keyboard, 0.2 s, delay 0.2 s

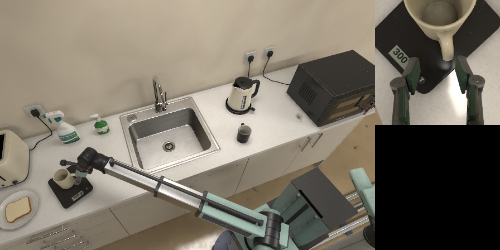R -576 1154 555, -50 87 -3, -5 0 100, 49. Base. Camera 1246, 0 79 62, 100 0 0

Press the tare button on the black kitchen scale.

> d7 f15 s4 x49
